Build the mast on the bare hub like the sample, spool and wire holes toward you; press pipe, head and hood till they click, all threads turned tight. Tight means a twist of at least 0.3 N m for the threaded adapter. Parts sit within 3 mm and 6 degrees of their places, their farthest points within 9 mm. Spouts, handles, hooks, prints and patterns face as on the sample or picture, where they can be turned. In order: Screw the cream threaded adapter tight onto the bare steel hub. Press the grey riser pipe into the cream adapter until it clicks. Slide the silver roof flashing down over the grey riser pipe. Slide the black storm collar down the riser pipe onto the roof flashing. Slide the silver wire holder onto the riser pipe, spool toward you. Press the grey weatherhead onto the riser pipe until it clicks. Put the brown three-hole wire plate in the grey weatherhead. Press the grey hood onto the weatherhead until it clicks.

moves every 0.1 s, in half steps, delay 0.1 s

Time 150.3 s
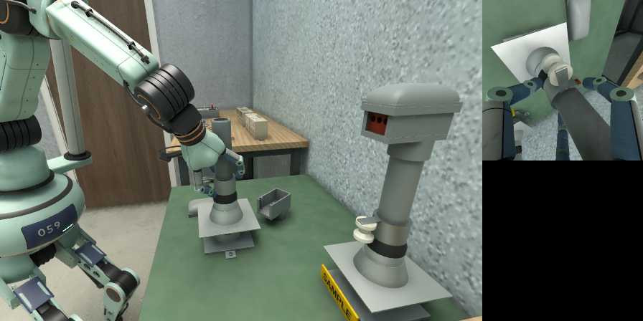C521 R484561375530584545545446571073t500456646i538522647m462522647e393468377

R468416462495512497500
R464408468492520494500
R458406482491524492500
R457406498491528492500
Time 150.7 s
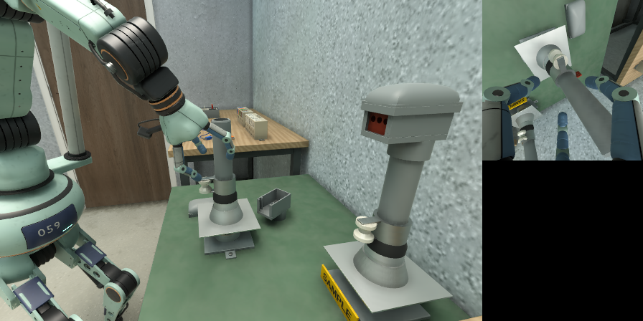C521 R478544367535585540550447569080t500452646i541524647m459524647e382458379

R458414525491528492500
R461426553494528494500
R472452579494528496500
R485478594497528497500
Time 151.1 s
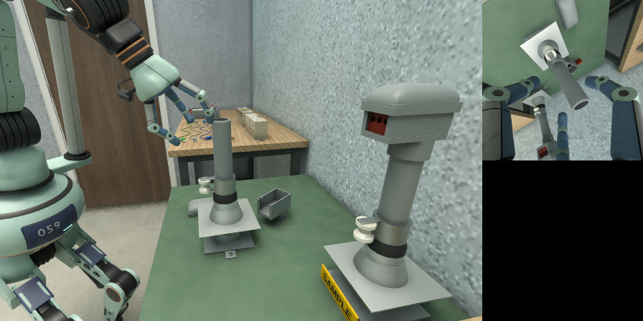C521 R469525372547584525561448560080t500452646i541524647m458524647e362446389

R505502597497528499500
R524518595497528499500
R546534581500528500500
R564548565503526503500
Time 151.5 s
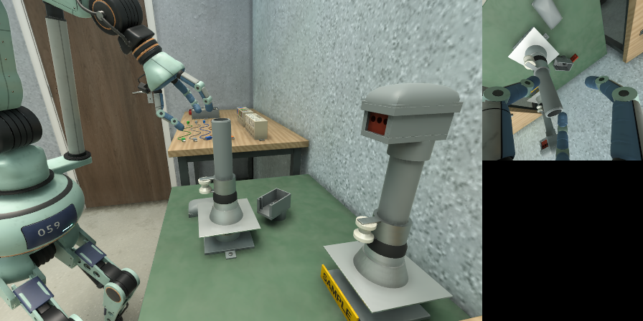C521 R470524392553584512571448547080t500452646i541524647m458524647e354442395

R578558543504526505500
R584560524504528505500
R584562512506528506500
R582564504508526506500
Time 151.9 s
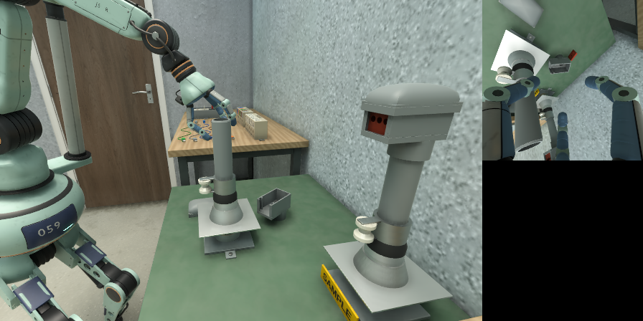C521 R486536403551586503581450531080t500452646i541524647m458524647e372449397

R583566497508526506500
R582568493509526508500
R579570490511526507500
R577574489511526507500
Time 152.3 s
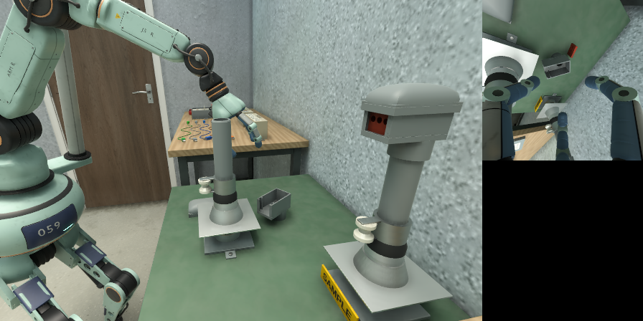C521 R503550403546589498588454511080t500452646i541524647m458524647e393463399

R568574490513526506500
R563578492515528506500
R546570493514526504500
R530558494511522503500
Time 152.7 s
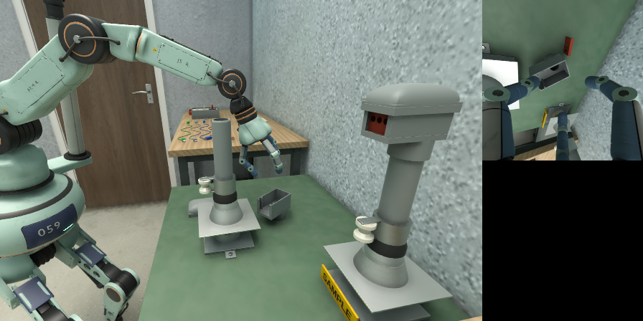C521 R519567401540592498591460489080t500452646i541524647m458524647e410483400

R518540496509516503500
R508524497505510503500
R502512499502506499500
R500502500
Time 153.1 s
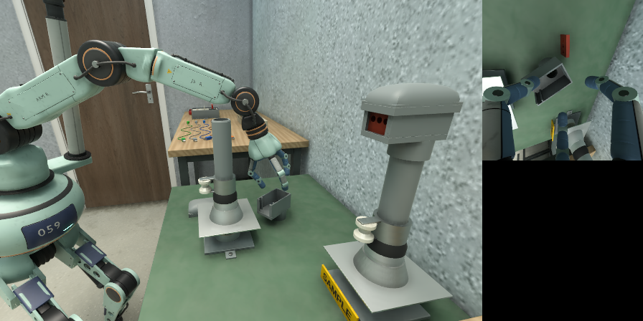C521 R523577400537593500590464474080t500452646i541524647m458524647e416493399

hold
hold
hold
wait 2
R500508500
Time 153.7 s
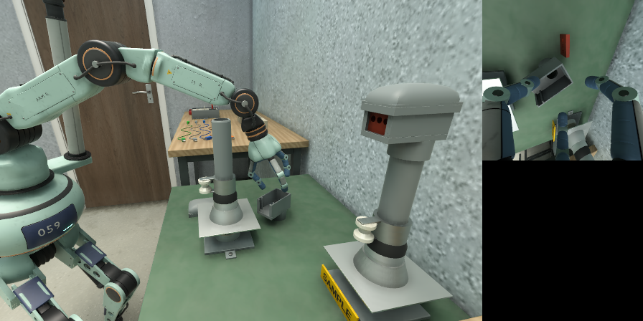C521 R523577400538592499589463473080t500452646i541524647m458524647e415493399

R500520500
R500536500
R500546500
R500550500501500502500
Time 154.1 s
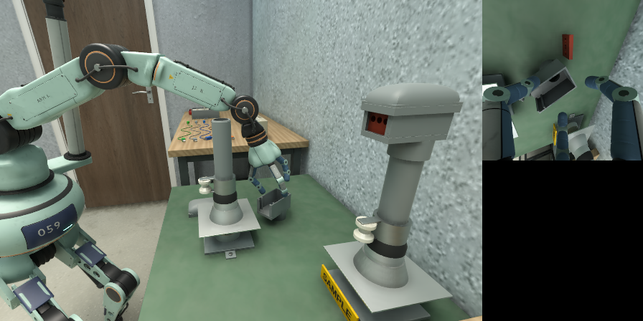C521 R523583400538593499589463473080t500452646i541524647m458524647e416495399

R500544500t500501500i499499500m501500500
R500530500t500506500i492495499m508496499
R497518499t500501500i499499500m501499500
R499508498t500509499i490494498m510494498
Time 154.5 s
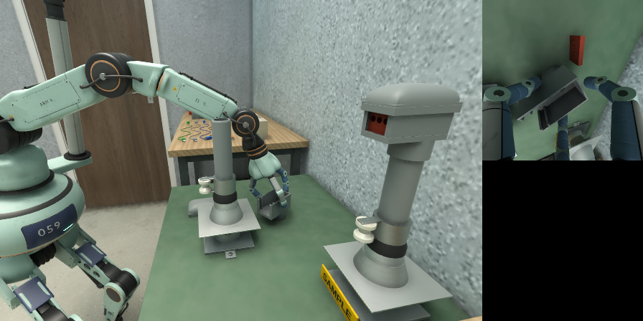C521 R523591401537593500589464473073t500455647i538522646m462522646e418499399

R500504500t500499500i503502500m498501500
hold
R500500500t500505499i493496499m507496499
Rt500522495i473485492m526485492
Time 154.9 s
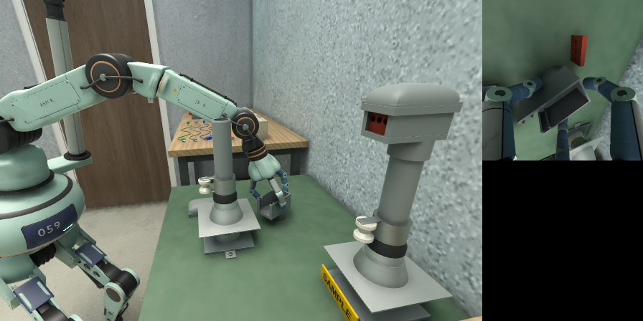C521 R522592400537593500589464473073t500455646i539522646m462522646e418500399

Rt500534488i459476480m540477480
Rt500536486i459476476m542476476
Ri460477477m541476476
Rt500534486i461478478m540476477
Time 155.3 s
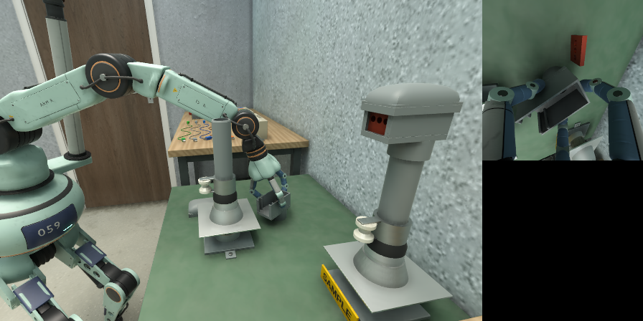C521 R523592400537593500589464473060t500461646i532518645m468519645e418500399

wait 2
R500486500
R500470500
R497442499502502499500
R493418498502506499500
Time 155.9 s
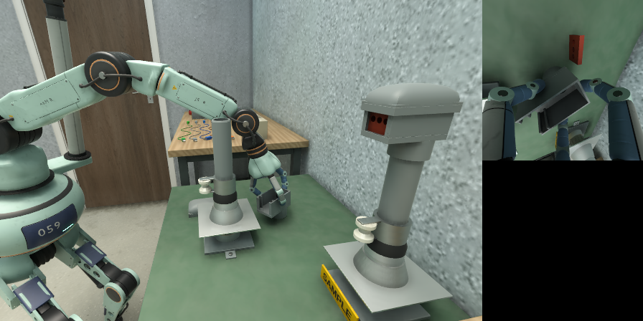C521 R523589400537593500589464473060t500461646i532518645m468519645e418498399

R488404496500510500500
R483400493500512500500
R479400488502514499500
R477400487502516499500
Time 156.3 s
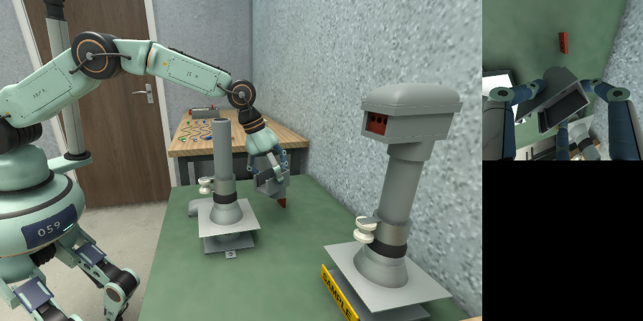C521 R520569399538593498587464467060t500461646i532518645m468519645e412487399

R475400487502516499500
R475398487502516499500
R479402488502516499500m539475477
R481398487502516499500
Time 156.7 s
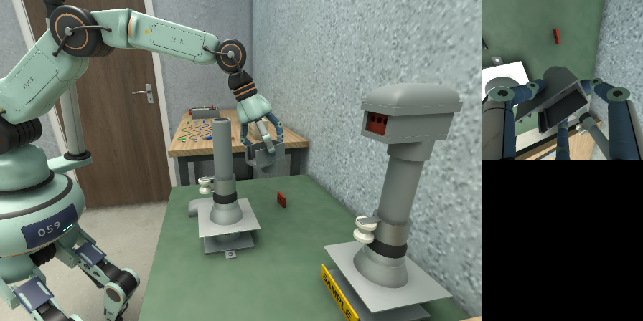C521 R515547396538592495582464456060t500461646i532518645m467519645e405475398

R481400487501516502500
R478400486501516502500
R475404483501516502500
R467406477501516502500
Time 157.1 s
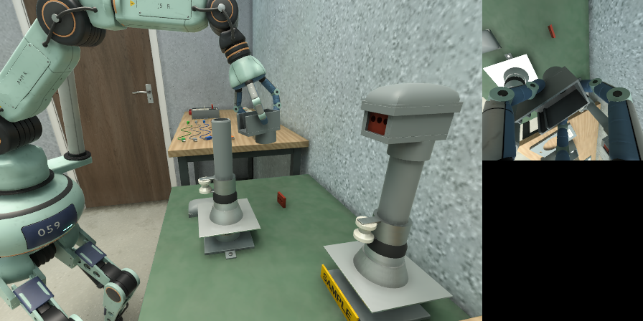C521 R511525393537592492576464446060t500461646i531518645m467519645e400470398

R453416472501516502500
R440432465501516504500
R429450458499518504500
R423470454499518504500
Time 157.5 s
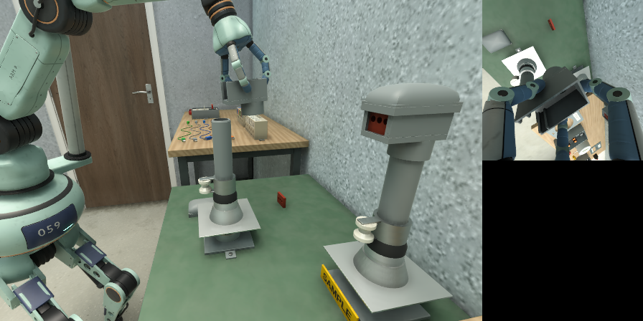C521 R501507387535593488570466437060t500461646i531518645m467519645e393463397

R432498462500516506500
R449516473500516506500
R474522486497512505500
R487520494497508505500
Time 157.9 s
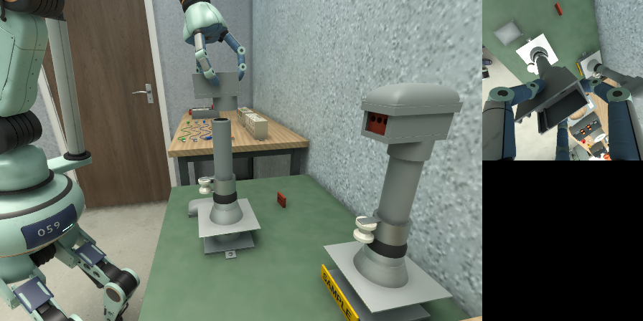C521 R486506378529594483562468428060t500461646i531518645m467519645e380454395

R496512499
R500504500
hold
hold
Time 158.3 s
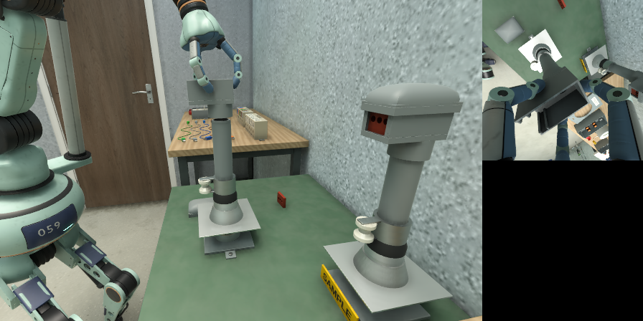C521 R485508378527595482560469427060t500461646i531518645m467519645e380454395

hold
hold
Rm539474476
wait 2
R500502500
R499506503
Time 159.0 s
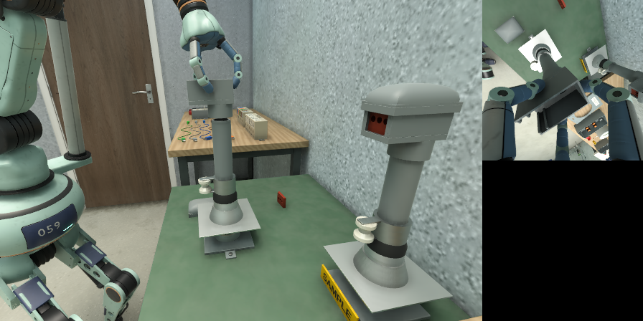C521 R485508378527595482560469427060t500461646i531518645m467518645e380454395

R499508503
R501508502500498500500
R500510500
R500512500
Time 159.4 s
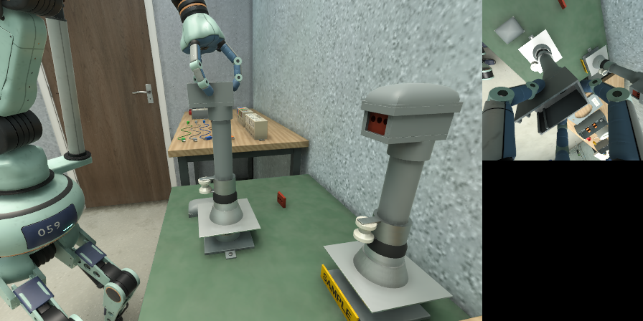C521 R485510378527595482561469427060t500461646i531518645m467518645e380454395

R500510500
R500510500
R500510500
R498510501
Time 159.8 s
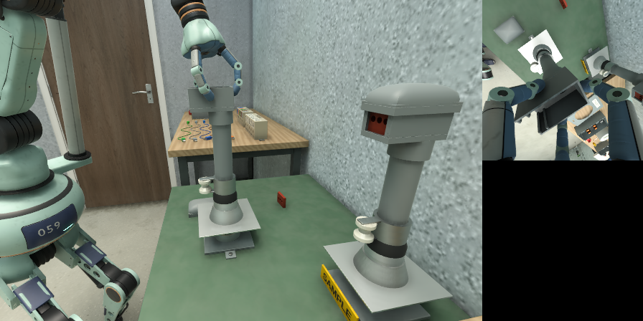C521 R485512378527595482561469427060t500461646i531518645m467518645e380454395

R498510501
R500508500
R500508500
R500510500
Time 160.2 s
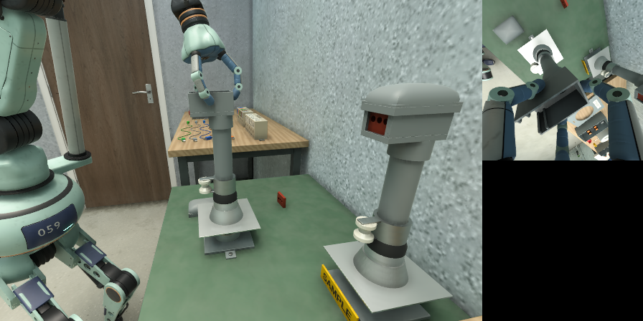C521 R485515378527595482561469427060t500461646i531518645m467518645e380454395

R500510500
R500510500
R500510500i463478479
R500510500
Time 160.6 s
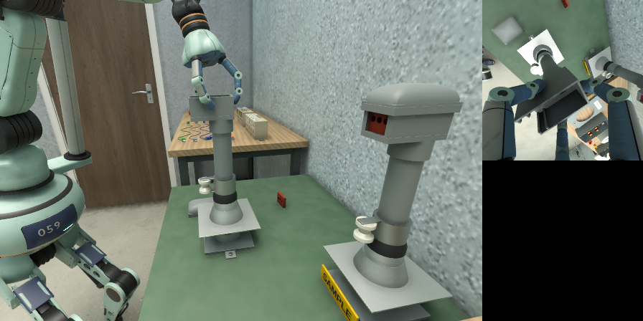C521 R485517378527595482561469427060t500461646i531518645m467518645e380454395

R500512500
R500516500
R500520500
R500524500
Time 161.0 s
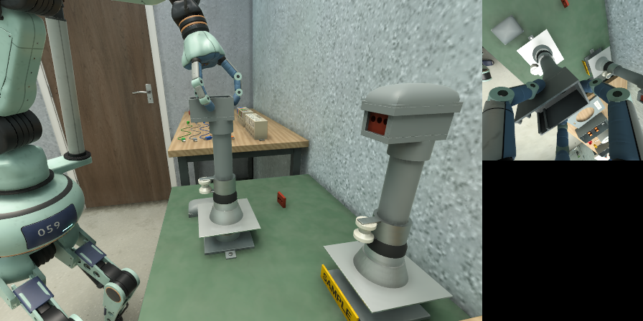C521 R485517378528594482561468427060t500461645i531519645m467519645e380454395

R502528499i462477478m540476477
R502532499501500502500
R502500499500500500500
R504500499501500502500
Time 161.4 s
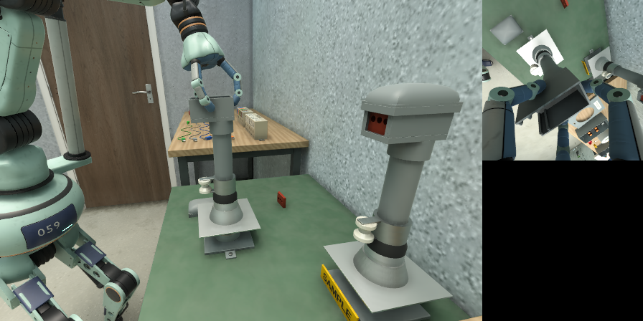C521 R484517378529594482560467427059t500463645i531520645m467521645e379453395

R504504499
hold
hold
hold
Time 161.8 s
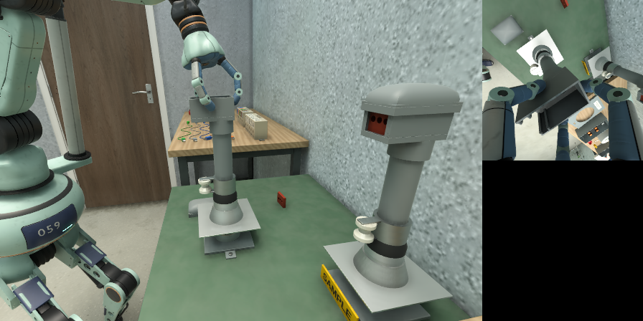C521 R485517378528594482561468427060t500462645i532519645m467520645e380453395

R500500500501500502500
R500498500
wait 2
R500500500
R500506500
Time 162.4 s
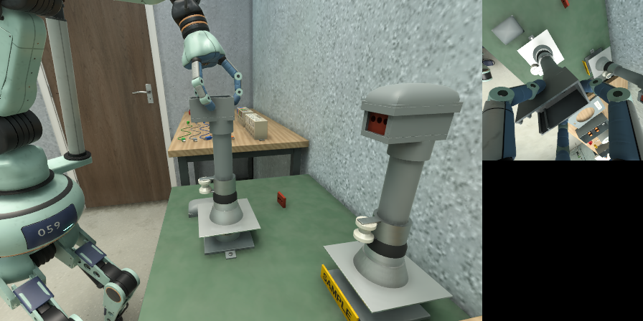C521 R485517378527595482561469427060t500462645i531519645m467520645e380454395

R500510500
R500514500
R500518500
R500522500
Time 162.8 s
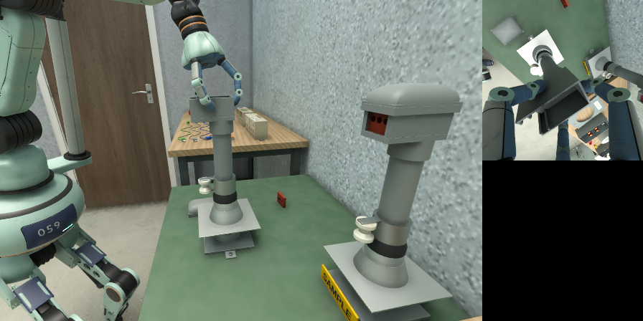C521 R485517378528594482561468427060t500462645i532519645m468520645e380453395

R503526501
R502530499
R502534499
R504538499
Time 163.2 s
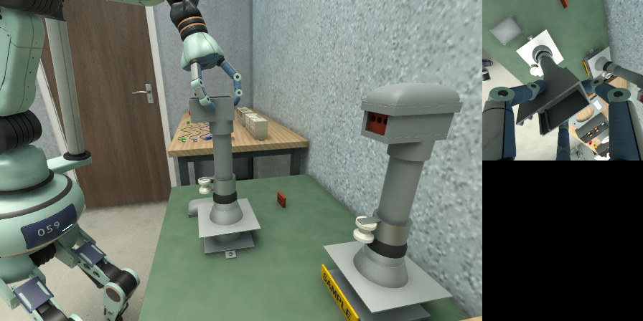C521 R484518378529594482560467427059t500463645i532520645m468522645e379453395

R504542499
R504546499
R506502498501500502500
R506500498t500529489m539473478
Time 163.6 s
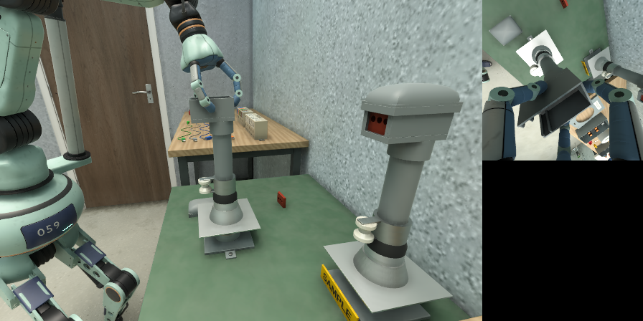C521 R484518379529594482560467427060t500464644i532521645m468523645e379453395

hold
Rt500532487
hold
hold
R500502500501500502500
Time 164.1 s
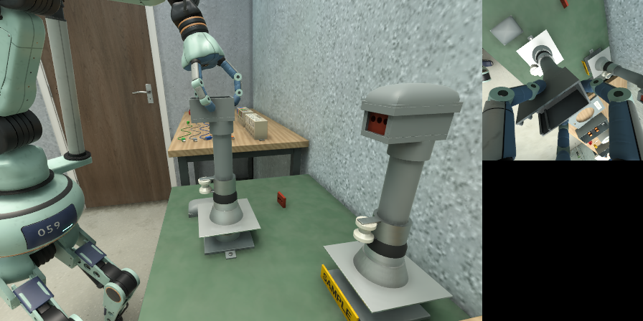C521 R485518378528594482560468427060t500463645i532519645m468521645e379453395

R500500500
hold
hold
R500498500
R502494499
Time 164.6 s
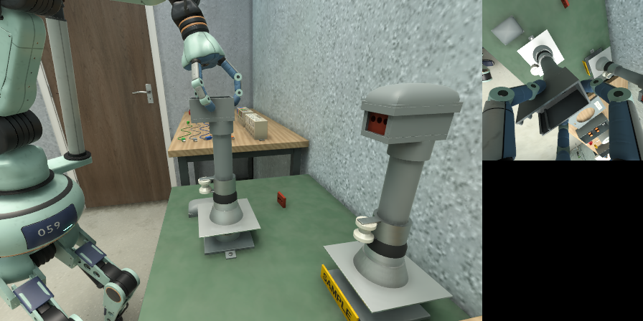C521 R485518378528594482561469427060t500463645i532519645m468521645e380453395

hold
hold
hold
R500498500t500533486i461479479m540477478
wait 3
R500500500t500521493i475486490m526485490
Rt500504499i495497499m505497499
Rt500498500i501501500m499501500
